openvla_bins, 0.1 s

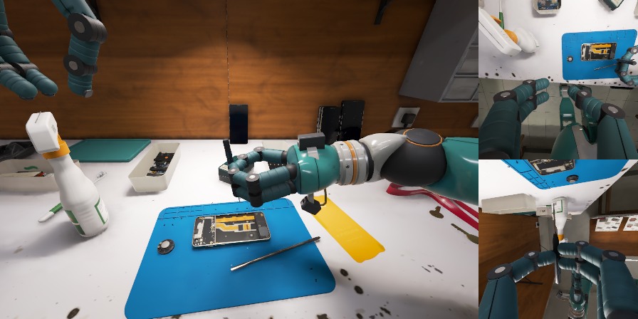R -13 19 273, -97 9 21, -14 48 -87, 2, tips 0 -12 130, 12 8 131, -12 7 131. L -185 -80 178, 0 88 47, 100 -1 2, 27, tips 0 23 145, 12 -21 147, -12 -21 147. Base. Head -1 29. Camera 1047, 0 -88 -48

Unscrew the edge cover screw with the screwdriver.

128 128 128 128 128 128 0 128 128 128 128 128 128 128 128 128 128 128 128 128 128 128 55 128 128 128 128 128 128 128 128 128 128 128 128 128 128
